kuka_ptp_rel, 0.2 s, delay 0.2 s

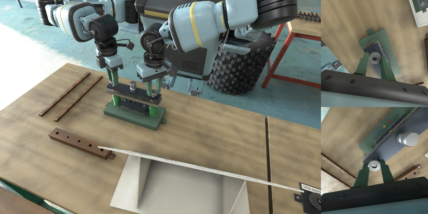R joints 124 48 -88 127 98 -93 -71, 393 -183 161, 0 0 -100, 50 86 0, 28. L joints 149 8 -114 109 118 -65 139, 392 -8 161, 0 0 -100, 79 -61 0, 28. Torso joints 407. Base. Camera 895 190 617, -67 -22 -71, -35 94 4

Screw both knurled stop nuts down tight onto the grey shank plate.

R: PTP_REL {A1 1.53, A2 -0.02, A3 -1.55, A4 0.04, A5 0.48, A6 0.88, A7 23.14}
R: GRIP(18.3)
L: PTP_REL {A1 -2.33, A2 1.03, A3 2.57, A4 0.26, A5 -2.55, A6 -2.33, A7 -22.12}
L: GRIP(18.0)
